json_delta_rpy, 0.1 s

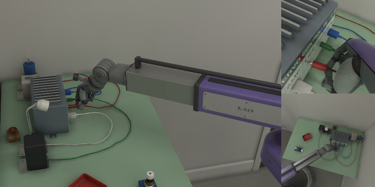R 628 -569 47, 38 18 -91, -1 -98 -20, 0, tips 16 38 104, 20 54 102, 7 32 70, -8 29 64, -17 31 57. Base. Camera 830 655 961, -29 -78 -56, -95 32 5

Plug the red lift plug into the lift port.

{"arm": {"thumb": {"thumb_x": 0.7, "thumb_y": 1.1, "thumb_z": -1.0}, "index": {"index_x": 1.0, "index_y": 0.0, "index_z": -1.1}}}
